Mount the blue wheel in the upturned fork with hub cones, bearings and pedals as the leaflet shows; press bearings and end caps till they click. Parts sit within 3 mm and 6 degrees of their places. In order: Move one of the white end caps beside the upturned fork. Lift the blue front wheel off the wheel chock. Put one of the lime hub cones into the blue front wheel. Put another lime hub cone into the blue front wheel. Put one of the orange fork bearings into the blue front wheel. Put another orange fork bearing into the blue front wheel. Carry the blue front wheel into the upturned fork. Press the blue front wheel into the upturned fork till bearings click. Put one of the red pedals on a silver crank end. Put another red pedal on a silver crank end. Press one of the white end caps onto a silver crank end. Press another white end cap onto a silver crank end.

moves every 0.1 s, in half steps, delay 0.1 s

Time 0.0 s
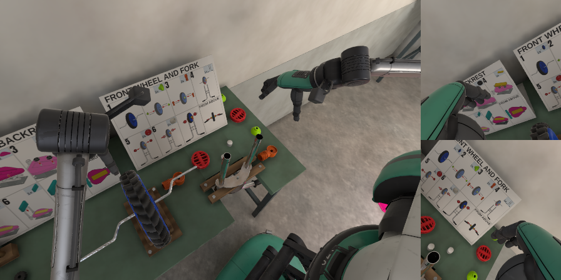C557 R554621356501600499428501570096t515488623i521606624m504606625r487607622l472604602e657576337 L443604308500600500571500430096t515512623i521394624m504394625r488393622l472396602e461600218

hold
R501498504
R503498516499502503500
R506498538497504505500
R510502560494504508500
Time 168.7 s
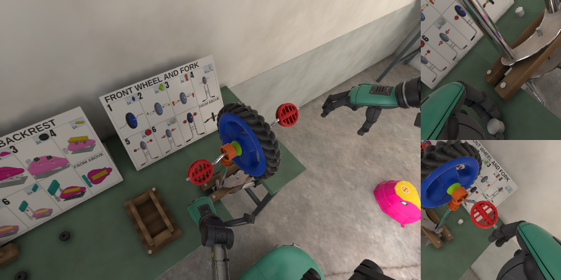C557 R593615340499600502420498561086t515496624i524597625m507598625r490540566l478539560e671614287 L504694299500600501533501405017t515470625i524438625m506439626r490460566l479461559e514614197

Lt500494499i499501500m500503499
Lt501485496i499503498m499507497r500500498l500499498
Lt501484496r500500497l501500497
Lt501485496i499506498m500507497l501499497
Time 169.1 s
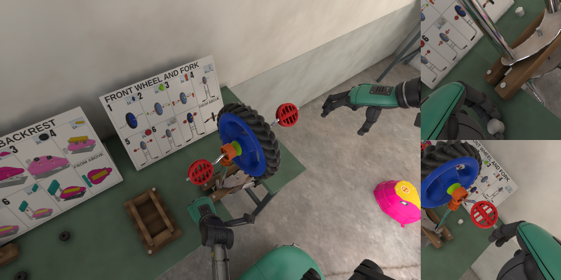C557 R593615340499600502420498561086t515496624i524597625m507598625r490540566l478539560e671614287 L504694299500600501533501405015t515469624i524439625m506440625r490460565l479461558e513614197

Li499507498m500508497r500500497l501499498
Lt501486496i499508498r500500497l501500498
Lt501485495l500500498
R501500502500498500500t500503500i500497500m500497500 L500496500t501484495r500500497l500500498
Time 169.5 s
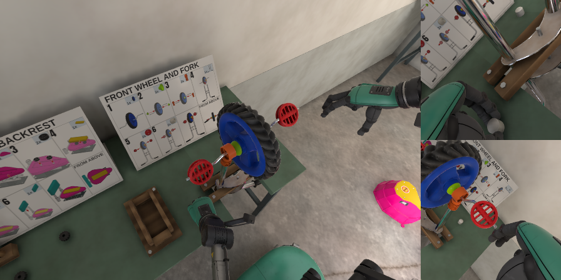C557 R593615340499600502420498561086t515496624i524597625m507598625r490540566l478539560e671614287 L504694299500600501533501405014t515469624i524439625m506440625r490460561l479460555e513614197

R503500509500492500500t500508500i500491500m500491500 L500484500i498508497l500500498
R508500518500484500500t500512500i500488500m500488500 L499466496m500508496r500499497l500499498
R516502528500476500500t500511500i500488500m500488500 L494448483t501483494m500509496l500499498e471480470
R520504535499470498500t500511500i500488500m500488500 L489432466499502498500e459468455
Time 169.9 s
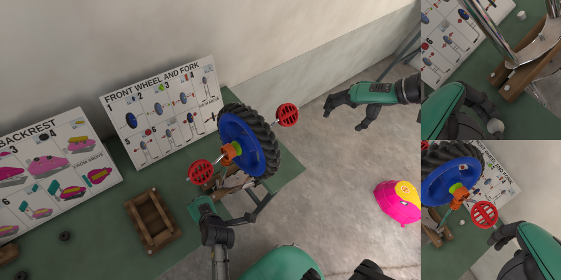C557 R594616342499600502416498554067t515505625i524587625m507588625r490540566l478539560e672613288 L504689299500600501533501405014t515468624i524439625m506440625r490459558l479460553e512613196

R522504539499466498500t500511500i500488500m500488500 L480422452501502496500t502481494i498509497m499509496r499499498l500499499
R520502540500466500500t500510500i500494500m500490500 L473414446500502494500t502480493i498510497m499510496
R521504537500468500500t500508500i500495500m500495500 L471408451500502494500
R521504537500468500500t500503500i500497500m500497500 L470404460500504494500r500498499
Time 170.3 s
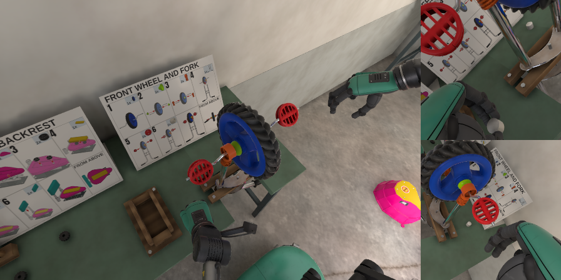C557 R598617351499600501405499531042t515517625i524575625m507574625r490540566l478539560e673609293 L499672289502600501532501405013t515468624i523439625m506441625r490458556l478458551e504605184

R522502539500468500500t500499500i500499500m499500500 L470400472500504494500
R520504540500466500500t500504499i500497499m500496499r500500499l501500499 L468396486500504494500
R520504540502466499500t500502500i500499500m500499500r499500500l501500500 L468392500501504496500
R519504538500468500500t500507499i500496500m500497500r500500499l500500499 L470392512501506496500
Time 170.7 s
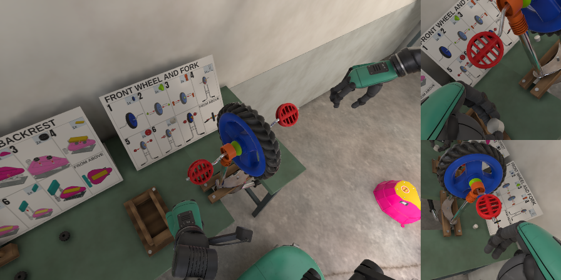C557 R602618359499600501400499507037t515520624i524572625m506572625r490540566l479539559e673605300 L493651283506600502529500404013t515468624i523439625m506441625r490457556l478458551e495592175

R517502530500476500500t500499500i500501500m500501500r500500501l500500501 L475394521500506494500
R511502520500484500500t500499500i500501500m500501500 L476398529500506494500
R507500508502492499500 L482400540501508496500
R503500503 L486402547501508496500
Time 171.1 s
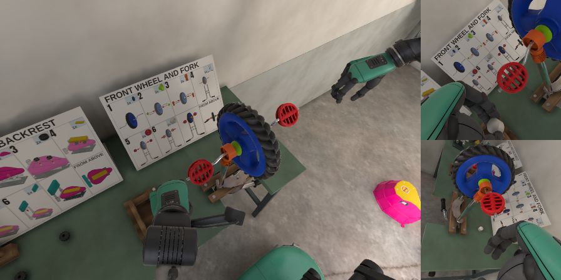C557 R605618364499600500400499491035t515522624i524572625m506572625r490540566l479539560e671601305 L488630288509600502525500403013t516468624i523439625m506441625r490457556l478458551e490585178

R500500500500500500500 L490404552499508496500
L491406556499508496500
Rr500500499 L497408560499510498500
L501412559501510497500
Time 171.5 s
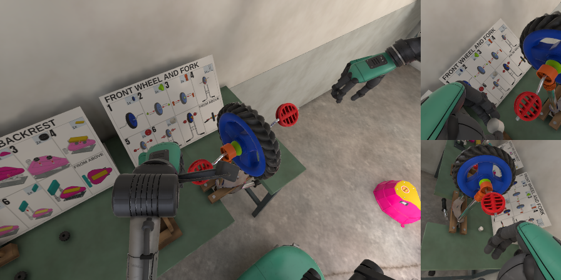C557 R605618364499600501400499490036t515521624i524573625m506572625r490540567l479539560e671601306 L485609300512599501519499402013t516468624i523439625m506441625r490457556l478458551e488585192

L501430546500508500500
L500450532t500481493i499511496
L501474516
L501490504502500499500
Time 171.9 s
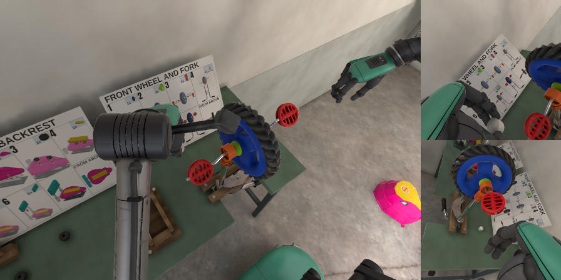C557 R605618365499600501400499490036t515521624i524573625m506572625r490540566l479539560e671601306 L485596309513599500514499401013t515468624i524439625m506441625r490457556l478458551e487581206

hold
hold
hold
B504500500
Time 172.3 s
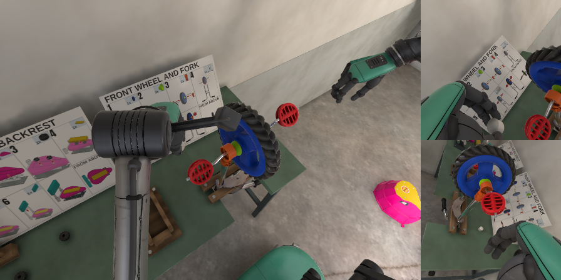C557 R605618364499600501400499490036t515521624i524573625m506572625r490540566l479539560e671601306 L485596309513599501514499401013t514468624i524440625m506440625r490457556l478458551e487581207

B512500500
Lt502480493i498509496m499510495 B520500500
B527500500
B533500500
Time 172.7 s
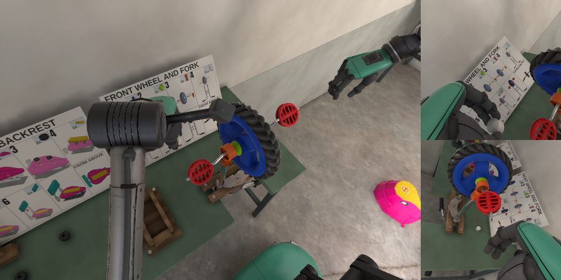C557 R602618369499600501400499490036t515521624i524573625m506572625r490540566l479539560e668601309 L483595313513599501514500401013t514468624i524440625m506441625r490457556l478458551e484581211

B536500500
B536500500
B535500500
B532500500
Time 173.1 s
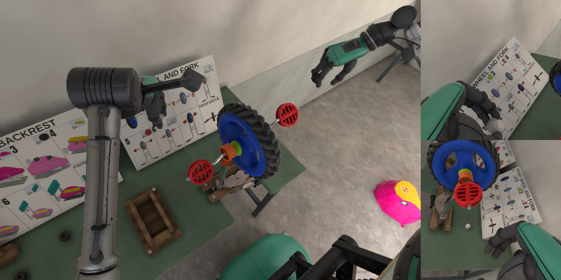C557 R593619382499600501400499490036t515521624i524573625m506572625r490540566l479539560e660601321 L474596326513599501514499401013t514468624i524440625m506441625r490457556l478458551e476581223

B526500500
B519500500
B511500500
L504496494
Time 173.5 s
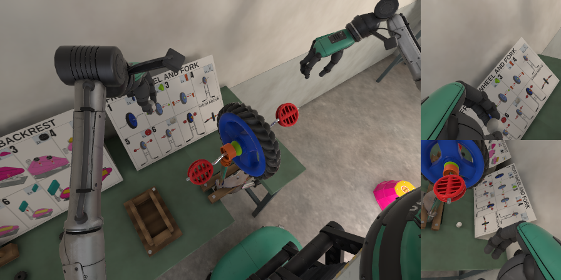C557 R587619391499600500400499490036t515521624i524573625m506572625r490540566l479539560e654601331 L468596335513599501514499401013t514468624i524440625m506441625r490457556l478458551e470581232

hold
hold
Lt503480494i498510497
hold
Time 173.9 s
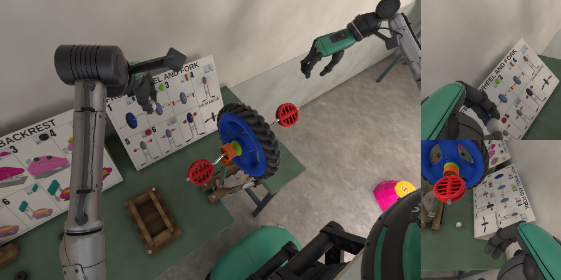C557 R587618390499600501400499490036t515521624i524573625m506572625r490540566l479539560e653601332 L468595334513599501514499401013t514468624i524440625m506441625r490457556l478458551e470581233

hold
hold
hold
hold
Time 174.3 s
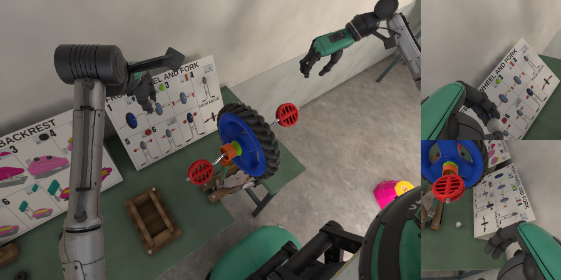C557 R587618391499600501400499490036t515521624i524573625m506572625r490540566l479539560e653601332 L468596335513599501514499401013t516468624i524439625m506441625r490457556l478458551e469581233

hold
hold
R500506500 L500506500
R500514500e504510501 L500514500e501520504
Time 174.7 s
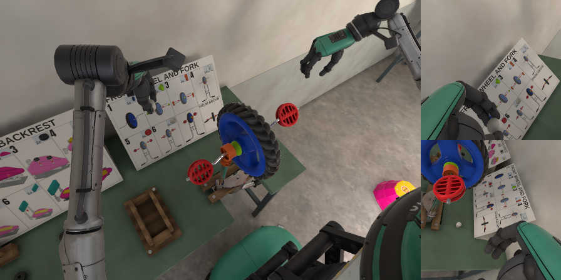C557 R587618390499600501400499490036t515521624i524573625m506572625r490540566l479539560e653601331 L468596335513599501514499401013t516468624i524439625m506441625r490457556l478458551e470581233

R500524500e508522504 L500524500e502534506
R500534500e506534506 L500536500e500546506
R501540502e506540504 L500542500e499550504
R500548500e507544502 L500550500t501481493e499554503
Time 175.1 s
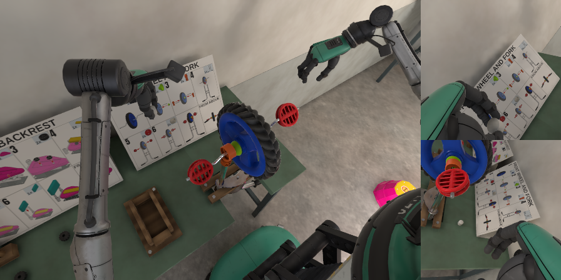C557 R587625390499600501400499490036t515521624i524573625m506572625r490540566l479539560e654605332 L468602335513599501514499401013t516468624i524439625m506441625r490457556l478458551e470587233

R500556500e506546500 L500556500e501556502
R500550500e505544503 L500550500e499552503
R500542500e505542503 L500542500e497548505
R500540500e504542505 L500540500e497546505
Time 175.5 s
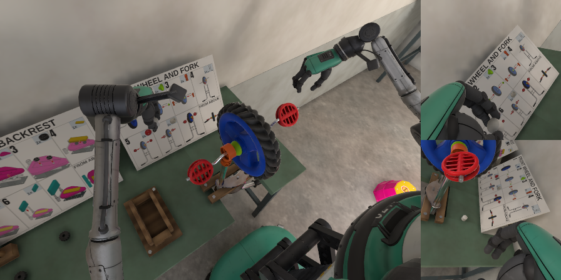C557 R587636390499600501400499490036t515521624i524573625m506572625r490540566l479539560e656614332 L468614335513599501514499401013t516468624i524439625m506441625r490457556l478458551e470599234

R500540500e504540505 L500540500499500498500e496546506
R499542498497500499500e504542505 L500542500e495546504
R499544498e503544503 L500544500e495548504
R500542500500500500500e503544503 L500542500e495548504
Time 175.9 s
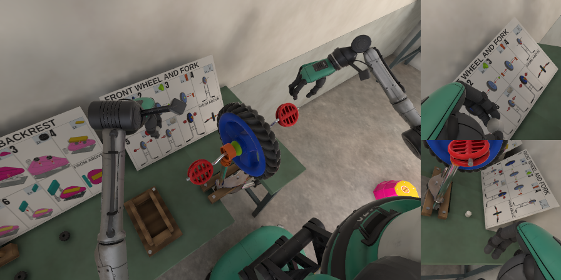C557 R587645390500600500400500490036t515521624i524573625m506572625r490540566l479539560e657623333 L468623335514599501514499401013t516468624i524439625m506441625r490457556l478458551e469609234

R500542500e505542503 L500542500e495548504
R500540500e506542504 L500540500e495548504
R500542500e506542504 L500542500498500501500t500481493i498511496m500509496e495550504
R500544500e505544503 L500544500e495550504
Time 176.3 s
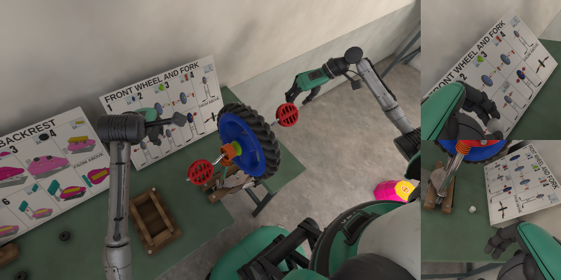C557 R587654390499600500400500490036t515521624i524573625m506572625r490540566l479539560e658632333 L468632335514599501514499401013t516468624i524439625m506441625r490457556l478458551e468619235

R500542500e503542503 L500540500e493548504
R500540500e504542505 L500540500e492548503
R500540500e504542505 L500540500e492548503
R502542499e506542504 L500544500e492550503
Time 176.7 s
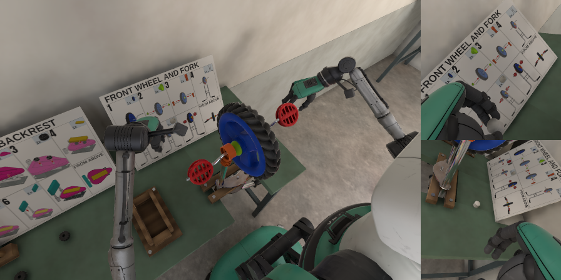C557 R587663390499600500400499490036t515521624i524573625m506572625r490540566l479539560e659641334 L468641335513599500514498401013t515468624i524440625m506441625r490457556l478458551e467629236

R500542500e506542504 L500542500e492550503
R499542498e504544505 L502540499e492550503
R499538498e504542505 L502538499e493550504
R500538500e506540506 L499538498e493550504
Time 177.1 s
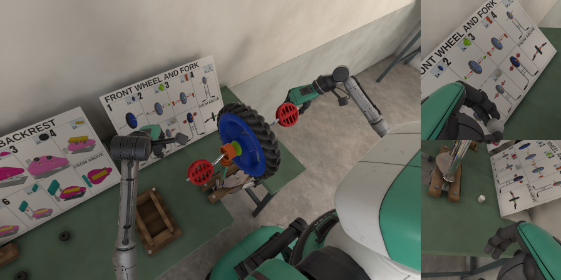C557 R587672390499600500400499490036t515521624i524573625m506572625r490540566l479539560e660651335 L468650335513599500514498401013t515468624i524440625m506441625r490457556l478458551e465640236

R500534500e506540506 L499534498e491548505
R500528500e505540509 L500526500e488546508
R500518500e505530509 L502516499e490536508
Re506514504 L502508499503500501500e495520504
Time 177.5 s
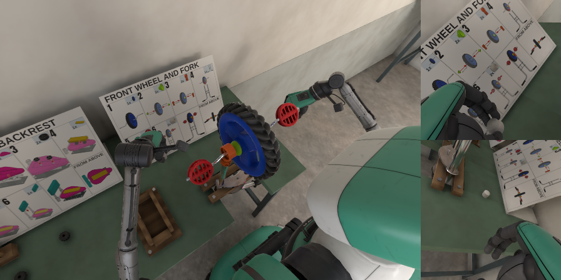C557 R587679390499600500400499491036t515521624i524573625m506572625r490540566l479539560e661659336 L468657335513599500514498401013t515468624i524440625m506441625r490457556l478458551e463650238

L499498498
R501500497501500502500 L501500497500500500500
R501502497
hold
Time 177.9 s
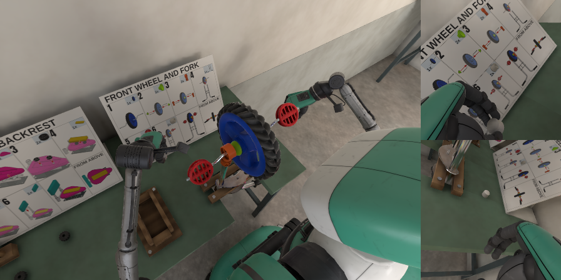C557 R587679390499600501400499491036t515521624i524573625m506572625r490540566l479539560e662661337 L468656335513599501514499401013t515468624i524440625m506441625r490457556l478458551e462652238

hold
R475504494501492502500
R449504487499482504500
R427506478499474504500
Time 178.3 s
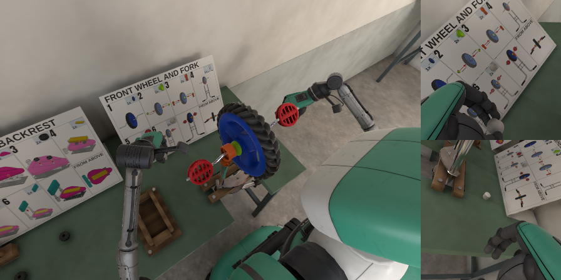C557 R584679389498600501401498487036t515521624i524573625m506572625r490540566l479539560e661661338 L468657335513599501514499401013t515468624i524440625m506441625r490457556l478458551e462652238

R415508472500470506500
R407506468498466507500
R406502464497466505500
R408500464499466504500
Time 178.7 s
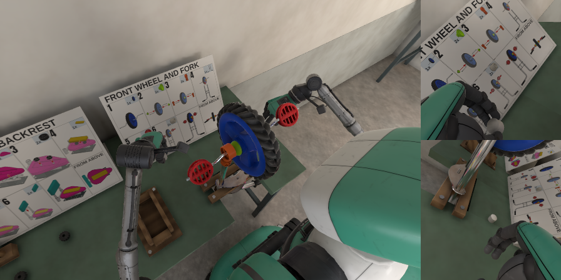C557 R566680383494600498407494464036t515521624i524573625m506572625r490540566l479539560e650663344 L468657335513599501514499401013t515468624i524440625m506441625r490457556l478458551e462652238

R408500465501466502500
R409498467500464500500
R408498470499464498500
R408502472503466495500
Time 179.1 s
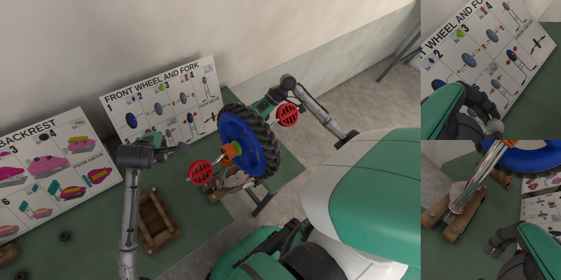C557 R546680375494600496419493441036t515521624i524573625m506572625r490540566l479539560e633664351 L468657335513599501514499401013t515468624i524440625m506441625r490457556l478458551e462652238

R412508470504468494500
R432514474506476494500
R457518479506484494500
R481512487
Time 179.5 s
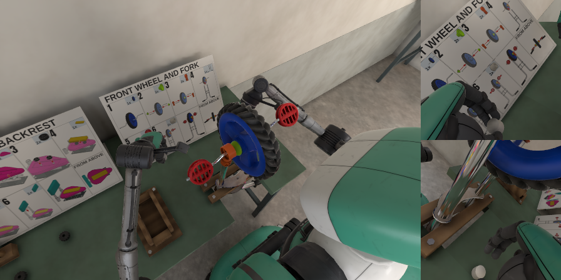C557 R530682369500600499433499426036t515521624i524573625m506572625r490540566l479539560e614662355 L468657335513599501514499401013t515468624i524440625m506441625r490457556l478458551e462652238

R494504496 L500498500
hold
hold
R498508507
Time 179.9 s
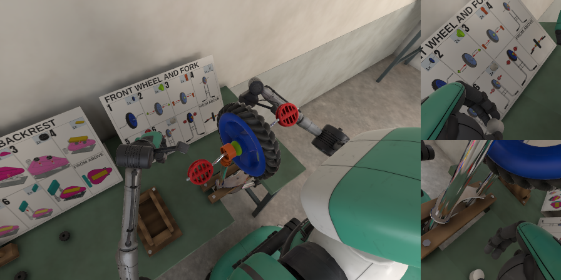C557 R529683368501600500434500424036t515521624i524573625m506572625r490540566l479539560e612662355 L468657335513599501514499401013t515468624i524440625m506441625r490457556l478458551e462652238

R496516512
R495524510
R498530507501500502500
R499534503
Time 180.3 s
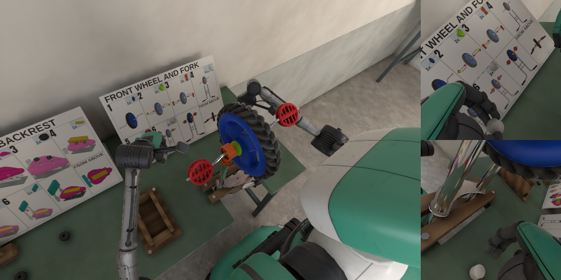C557 R528687370500600500434500424036t515521624i524573625m506572625r490540566l479539560e611662354 L468657335513599501514499401013t515468624i524440625m506441625r490457556l478458551e462652238

R501532502
R500526500
R500518500
hold
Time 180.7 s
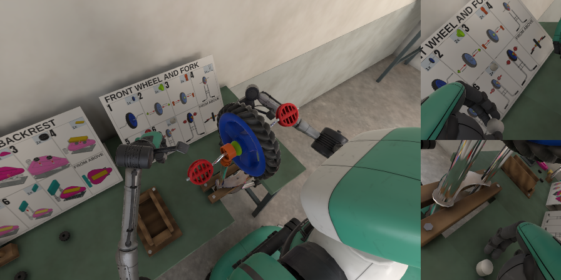C557 R527693371500600500434500425036t515521624i524573625m506572625r490540566l479539560e611664353 L468657335513599501514499401013t515468624i524440625m506441625r490457556l478458551e462652238

hold
hold
R502500499t500505500i500496500m500496500
R502500499499500498500
Ri500495500m500496500
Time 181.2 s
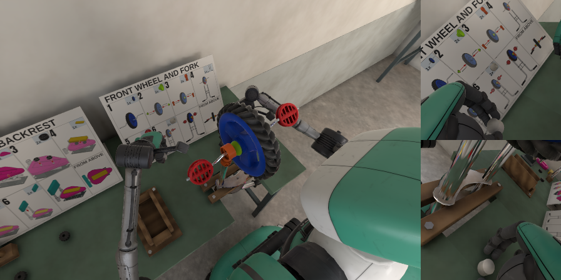C557 R528694370500600500434500425032t515523624i524571625m506571625r490540566l479539560e612664353 L468657335513599501514499401013t515468624i524440625m506441625r490457556l478458551e462652238

R499498498500500500500t500504500i500495500m500496500
Rt500504500m500496500
R500500500i500495500m500496500
Rt500504500i500495500m500496500
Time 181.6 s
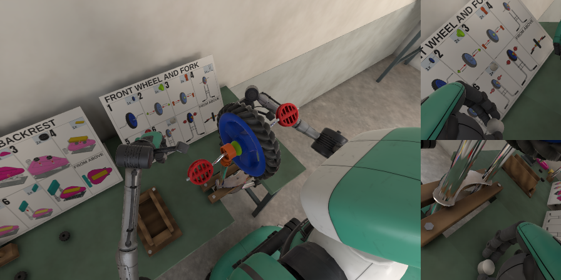C557 R528694370500600500434500425022t515528624i524565625m506566625r490540566l479539560e612664353 L468657335513599501514499401013t515468624i524440625m506441625r490457556l478458551e462652238

Rt500504500i500495500m500496500
Ri500495500m500496500 Lt502480493
Rt499500500i500499500m500501500
Rt500508498i499497499m500497499r500500499l500500499
